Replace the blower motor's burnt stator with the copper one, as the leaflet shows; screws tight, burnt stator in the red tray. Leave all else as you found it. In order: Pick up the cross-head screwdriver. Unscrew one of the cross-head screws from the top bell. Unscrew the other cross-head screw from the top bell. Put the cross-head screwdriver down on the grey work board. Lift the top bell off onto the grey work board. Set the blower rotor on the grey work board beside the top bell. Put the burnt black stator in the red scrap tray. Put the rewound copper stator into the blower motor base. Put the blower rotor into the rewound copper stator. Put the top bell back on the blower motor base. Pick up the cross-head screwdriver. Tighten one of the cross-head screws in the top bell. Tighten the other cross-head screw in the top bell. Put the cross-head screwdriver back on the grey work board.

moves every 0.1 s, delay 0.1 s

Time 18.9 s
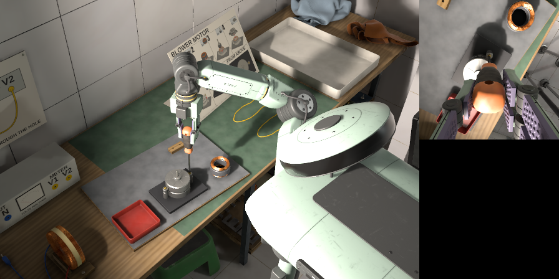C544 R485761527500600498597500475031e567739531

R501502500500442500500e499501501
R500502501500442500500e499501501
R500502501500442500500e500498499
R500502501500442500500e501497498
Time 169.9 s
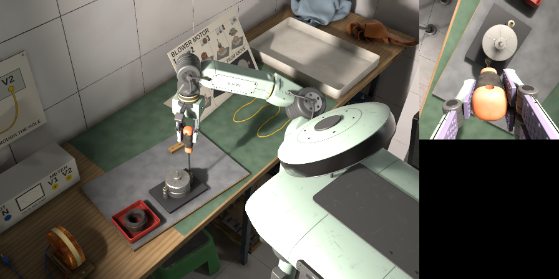C544 R486763527497600497410498543031e573733526

R500503500500562500500e501502501
R500503500500561499500e501499499
R500503500500561499500e499498499
R500503500500562499500e497500501
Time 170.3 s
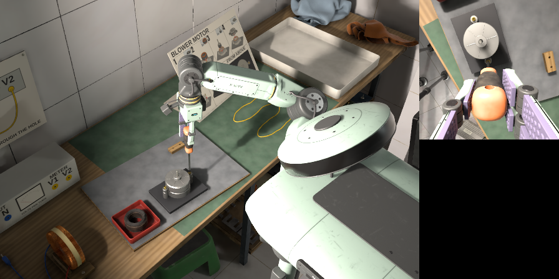C544 R486763527495600500474498597031e574733526

R500503500500560499500e497497499
R499503500500561499500e496496499
R499503500500561499500e495498500
R500503500500562499500e494499501
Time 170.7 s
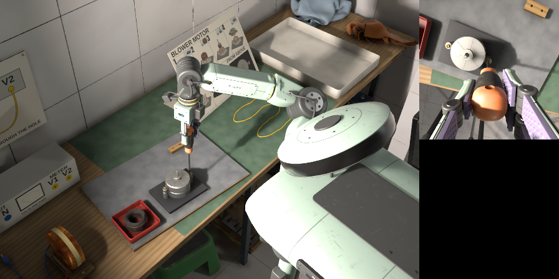C544 R486763527497600504557499582031e573732526

R500503501500562500500e494501502
R500503501500562500500e495498500
R500503501500561500500e495497499
R499503500500561500500e495499500
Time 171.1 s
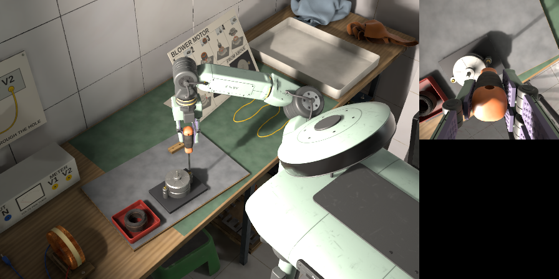C544 R486763527501600505600499508031e571731526

R499503500500562500500e494502503
R499503501500561500500e497497499
R500502501499557500500
R500500501500537500500
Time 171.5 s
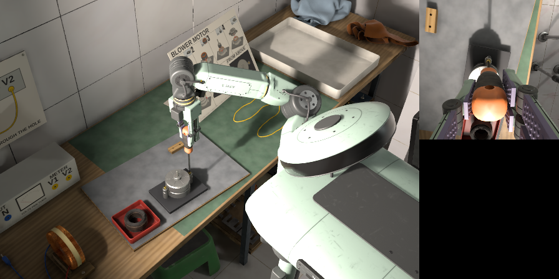C544 R485763527504600502570499429031e569730526

R500498500500511500500
R500497500500479500500e496511508
R500498499500454500500
R500499499500442500500
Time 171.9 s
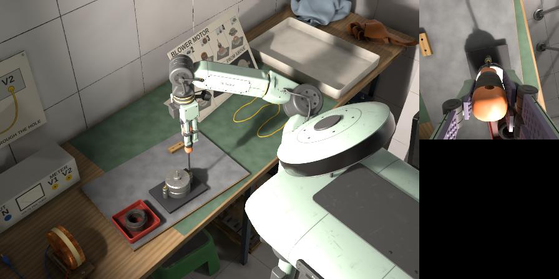C544 R486762527504600501555498417031e569729524

R500500500500441500500e494520514
R500500500500439500500
R500500500500440500500e499512507
R500500499500440500500e503504501
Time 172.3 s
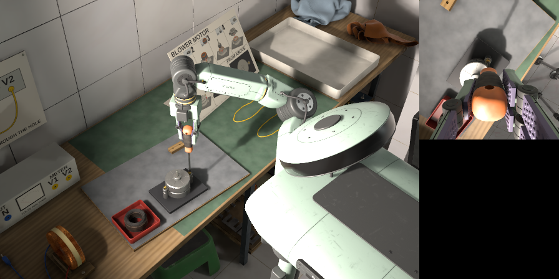C544 R486762527502600504599499486031e567738531

R501500500501440500500e505502500
R501500500500440500500e505504501
R500500500500441500500e504502500
R500500500500439500500e505500499
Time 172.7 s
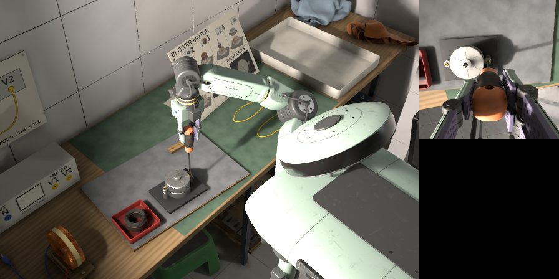C544 R486762527498600504575498567031e568740532

R501499500500439500500e503502500
R501500500500440500500e501504502
R500500500500439500500e501502501
R500500500500439500500e501497499
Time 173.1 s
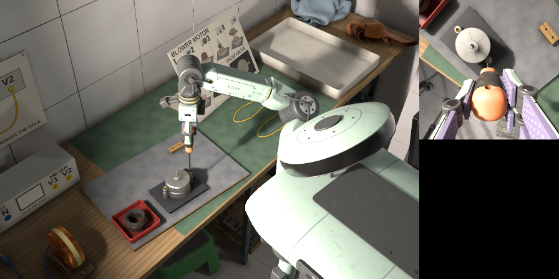C544 R486762527496600501497499600031e569741532

R500500500500439500500e499500500
R500500501500440500500e496503502
R500500501500439500500e496501501
R500499501500439500500e498495498
